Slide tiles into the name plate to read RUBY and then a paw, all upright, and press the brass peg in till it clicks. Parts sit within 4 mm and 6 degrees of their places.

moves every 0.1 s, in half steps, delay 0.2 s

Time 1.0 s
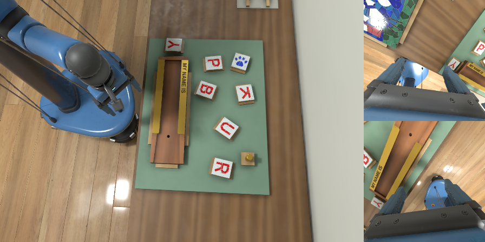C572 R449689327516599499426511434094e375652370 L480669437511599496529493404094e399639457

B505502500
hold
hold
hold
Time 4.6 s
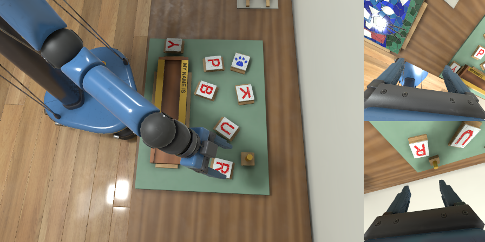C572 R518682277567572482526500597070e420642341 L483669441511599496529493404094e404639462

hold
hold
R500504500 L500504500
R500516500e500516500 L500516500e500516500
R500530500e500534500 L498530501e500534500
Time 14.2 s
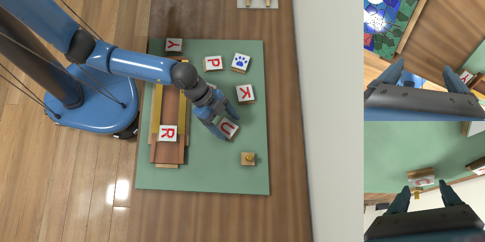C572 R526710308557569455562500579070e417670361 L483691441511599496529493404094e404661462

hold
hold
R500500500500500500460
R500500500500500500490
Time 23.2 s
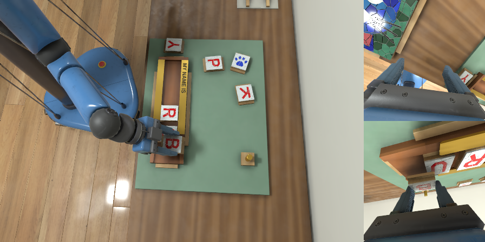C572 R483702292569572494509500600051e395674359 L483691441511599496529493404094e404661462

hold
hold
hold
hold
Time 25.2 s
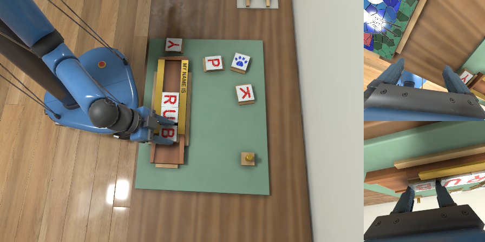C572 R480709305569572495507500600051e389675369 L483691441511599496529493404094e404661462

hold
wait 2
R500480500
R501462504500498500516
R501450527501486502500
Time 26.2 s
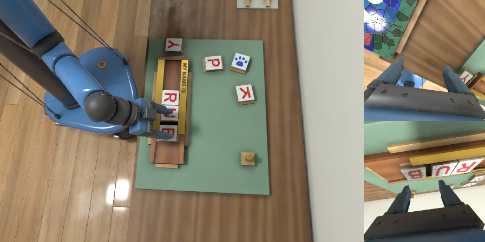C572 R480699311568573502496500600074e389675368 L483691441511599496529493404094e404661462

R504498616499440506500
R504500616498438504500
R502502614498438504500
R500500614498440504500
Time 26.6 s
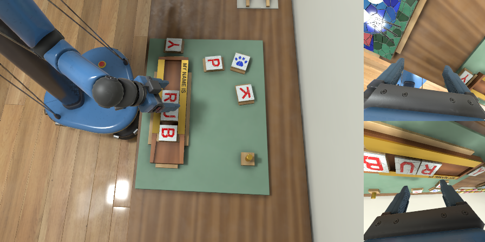C572 R482697335558576529455500589074e390675368 L483691441511599496529493404094e404661462

R500500614498440504500
R501500613497438502500
R501502613497440502500
R499514607497444502500
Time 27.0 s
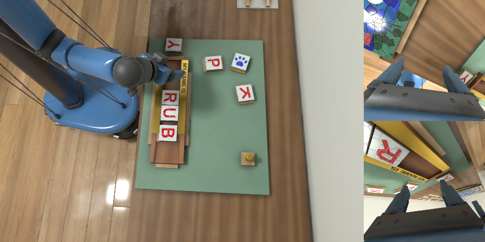C572 R482697360537578550420500560074e393675367 L483691441511599496529493404094e404661462

R499524594497448502500
R501528570498462501500
R500524543500476500500
R497514520
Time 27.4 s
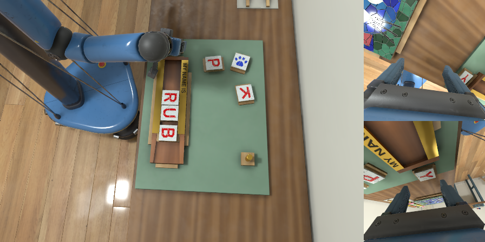C572 R482700383512581558402500521074e400674367 L483691441511599496529493404094e404661462

hold
R500500500500500500500
hold
R501502502
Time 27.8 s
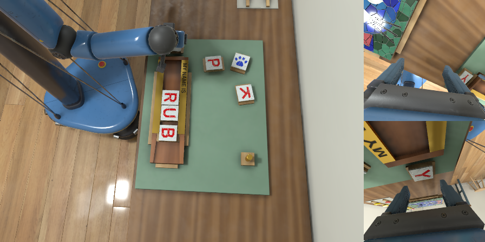C572 R482703389506581559401499510074e402674368 L483691441511599496529493404094e404661462

R502514509
R501528514499498498500
R500532513
R501530507500500500460
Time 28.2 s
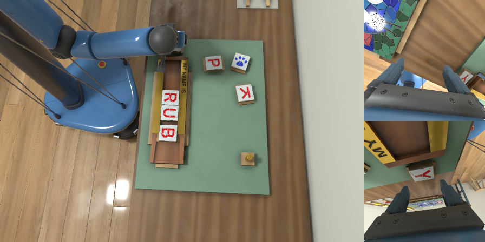C572 R482705390506581559401499510074e402674368 L483691441511599496529493404094e404661462

R500522503500500500460
R500514500500500500460
hold
R500500500
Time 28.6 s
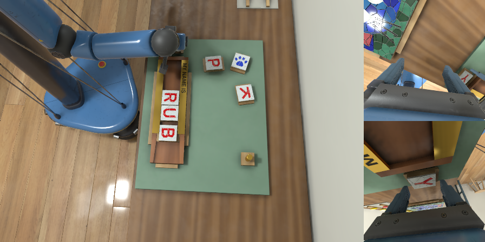C572 R483711392505581558400500509074e401674369 L483691441511599496529493404094e404661462

R500498500500500500460
R500500500500500500490
R500500500500500500490
R500498500500500500490
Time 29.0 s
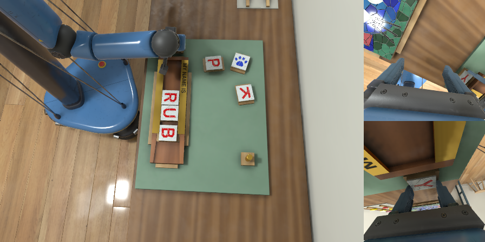C572 R483712392505581558400500509055e401674369 L483691441511599496529493404094e404661462

hold
hold
R498500501
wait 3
R500484500
R500466497
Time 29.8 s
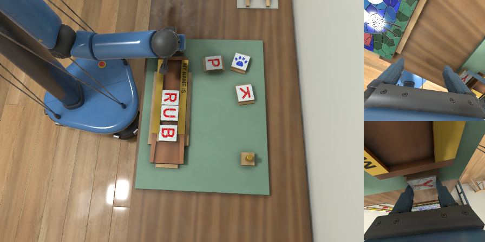C572 R483712392505581558400500509055e401674369 L483691441511599496529493404094e404661462

R500440487500508500500
R500422474500520500500
R500430454500540500500
R501452436500556500500
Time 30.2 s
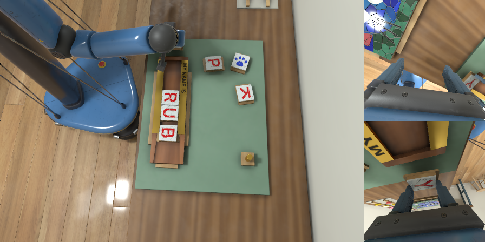C572 R483702390508581558401500514055e401674369 L483691441511599496529493404094e404661462

R501474423500566500500
R501492416500570500500
R501500413500570500500
R500502412500572500500
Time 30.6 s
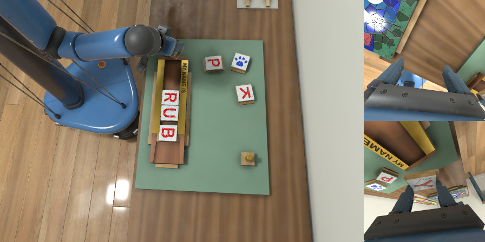C572 R483693375532581549417500555055e395675368 L483691441511599496529493404094e404661462

R500502412500572500500
R500500412498572501500
R500500409497572500500
R499500410499572498500
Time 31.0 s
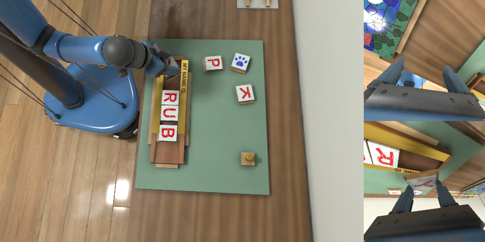C572 R483693355553581526458499591055e385675372 L483691441511599496529493404094e404661462

R496500410500572500500
R496502410498572501500
R496500410498572501500
R494500411498572501500
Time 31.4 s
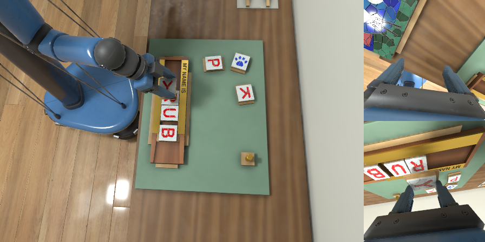C572 R482693335558581494512499599055e382675373 L483691441511599496529493404094e404661462

R494500411497572500500
R494500411497572500500
R493500412498572501500
R493500412500572500500
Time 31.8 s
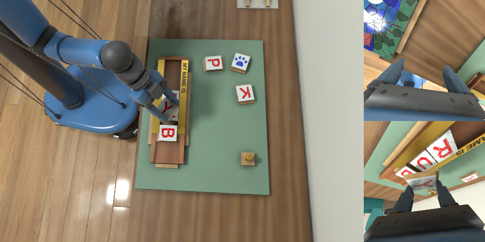C572 R481693315546581464562500578055e386675371 L483691441511599496529493404094e404661462

R491500413500572500500
R491504416500572503500
R491522423500566503500
R491542433500556500500
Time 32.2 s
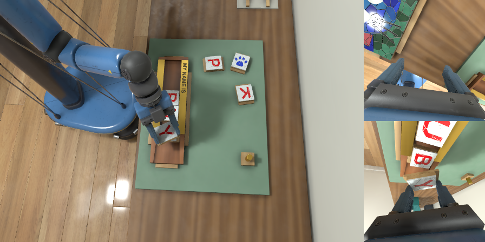C572 R478693296520581445594499534055e398674365 L483691441511599496529493404094e404661462

R495544454500540500500
R498534474500524500500
R497518490500510500500
hold
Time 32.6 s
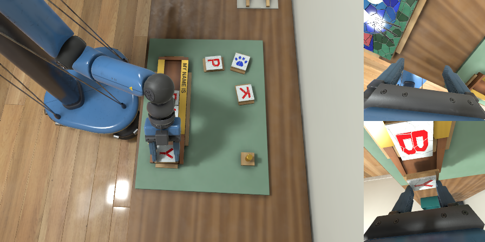C572 R477702283498581441600500497055e410671357 L483691441511599496529493404094e404661462

hold
hold
hold
hold
R500514503
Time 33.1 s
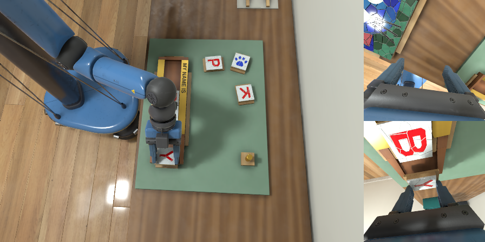C572 R477703282497581441600500494055e411671357 L483691441511599496529493404094e404661462

R498524504
R499524508
R501516517
R502510532
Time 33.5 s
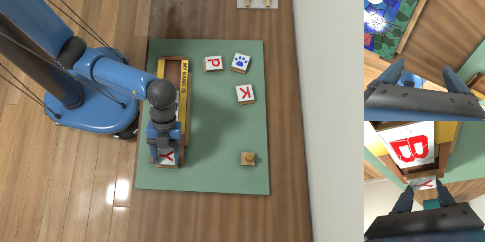C572 R477706283497581441600500494055e410671357 L483691441511599496529493404094e404661462

R501504544
R502502552
R502500552
R503500546
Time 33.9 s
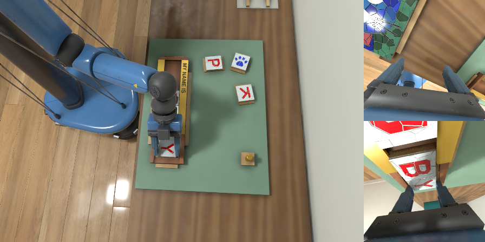C572 R477708290497581441600500494055e408672360 L483691441511599496529493404094e404661462

R502500539500500500510
R502500526500500500507
R501500514
hold
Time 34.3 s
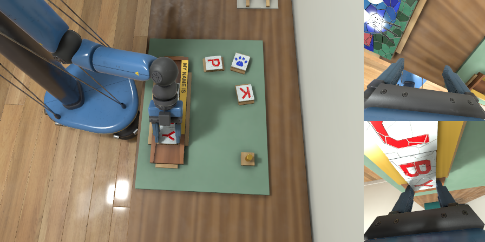C572 R478708300497581441600500494055e406673363 L483691441511599496529493404094e404661462

hold
hold
hold
R500500500
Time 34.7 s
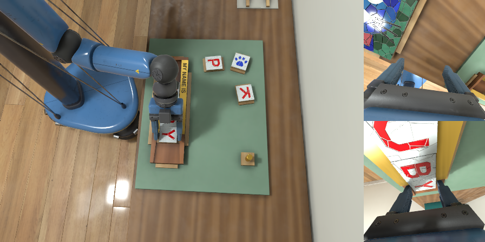C572 R478709301497581441600500494062e406673364 L483691441511599496529493404094e404661462

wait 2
R500482500
R504464502502500499508
R517454515510500497500
R531454534522502493500
R550468555534506489500
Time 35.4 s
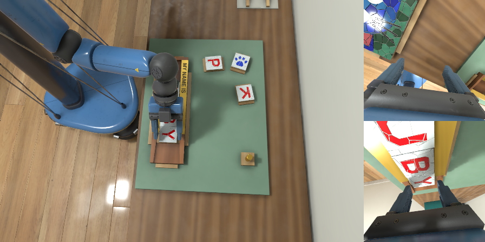C572 R478705301497581442600499494062e406673363 L483691441511599496529493404094e404661462

R565486571543508487500
R572498581547508486500
R573504585549506488500
R573504588549508488500
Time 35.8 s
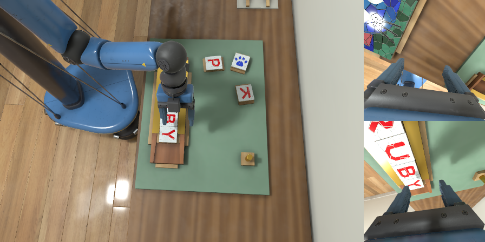C572 R489698313502593463599493490070e416670360 L483691441511599496529493404094e404661462

R574502587550508486500
R574500587551508488500
R574496587551508488500
R576496585553508490500
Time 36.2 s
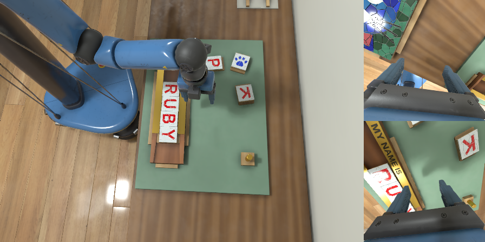C572 R505699331511599498598489481070e427665357 L483691441511599496529493404094e404661462

R575496584551508491500
R575496581551508491500
R574500577551508494500
R566516565546508495500
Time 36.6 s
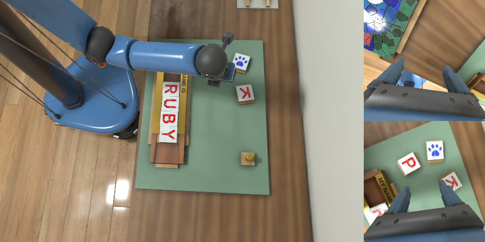C572 R522698350519592535596491472070e436659354 L483691441511599496529493404094e404661462

R556532556541506494500
R539534538529504495500
R523526520516504498500
R510516510507504499500
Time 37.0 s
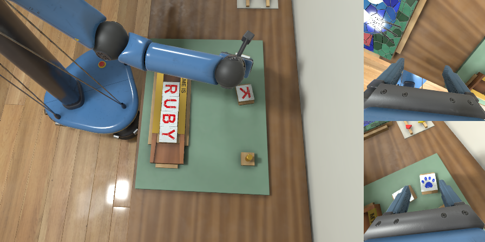C572 R536701365524574563594498466070e446651352 L483691441511599496529493404094e404661462

hold
hold
hold
R503514508500498497500
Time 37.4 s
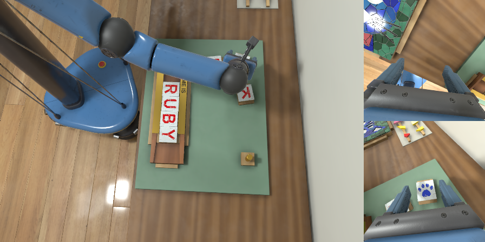C572 R540705368526569568593501464070e450647351 L483691441511599496529493404094e404661462

R505526514
R504530512500500500500
R503530508500500500460
R501522504500500500460
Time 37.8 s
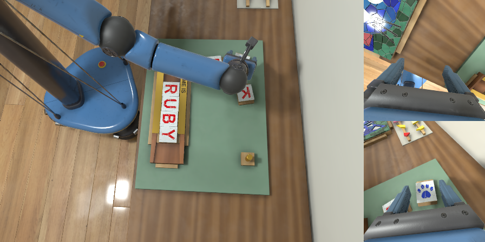C572 R540707370526568568594499465070e451646352 L483691441511599496529493404094e404661462

R498512501500500500460
R500504500
R500500500500500500460
R500500500500500500490
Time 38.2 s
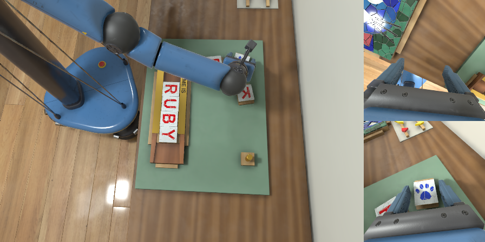C572 R541713371526568569594500465061e454642351 L483691441511599496529493404094e404661462

R500500500500500500490
R500500500500502500490
hold
hold
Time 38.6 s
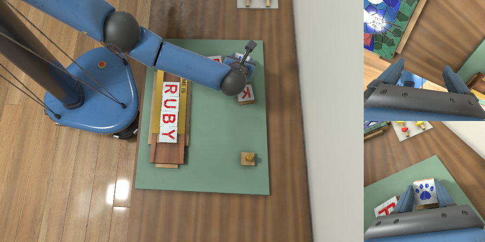C572 R541713371526568569593500464051e455642351 L483691441511599496529493404094e404661462

hold
hold
R499486498
R498468497
R492450486500506500500
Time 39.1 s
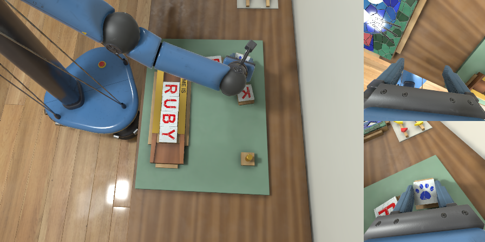C572 R541712371527568568593500464051e454642351 L483691441511599496529493404094e404661462

R480442475500510500500
R465446454502518499500
R447460428502532499500
R432478409500540500500
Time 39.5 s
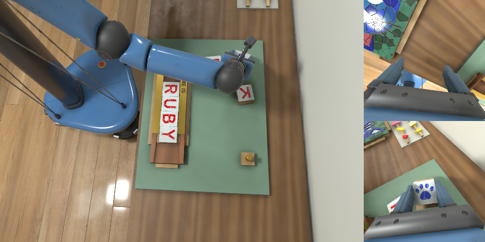C572 R538702366531568566591499458051e446651352 L483691441511599496529493404094e404661462

R427490399500542500500
R426498398503544500500
R426502398503544500500
R428502397500544500500
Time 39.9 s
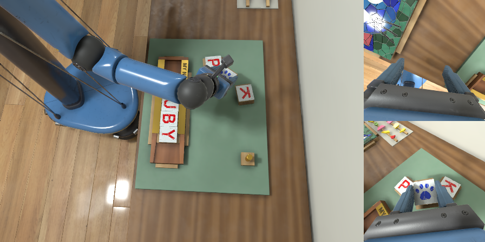C572 R523697346549568554574499433051e426664351 L483691441511599496529493404094e404661462

R426502395498544501500
R426502395500544500500
R426500395500544500500
R425500396500546500500
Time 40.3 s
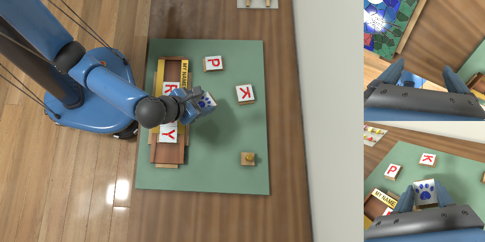C572 R507697324564568535548500412051e410670353 L483691441511599496529493404094e404661462

R426502395500546500500
R429510398500544500500
R432524406498540501500
R446530423498532501500
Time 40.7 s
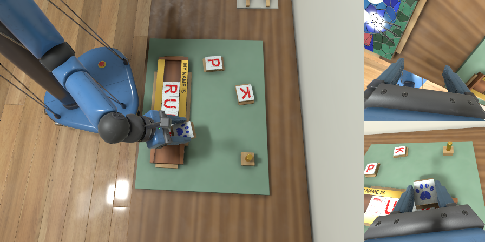C572 R490697301573567512516500401051e400673355 L483691441511599496529493404094e404661462

R462530448500522500500
R480522470500512500500
hold
hold
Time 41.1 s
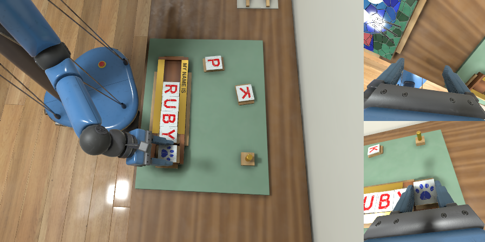C572 R480703287574568497495500400051e396674357 L483691441511599496529493404094e404661462

R500500500
hold
R499506498
R497516500
R496520505500500503500
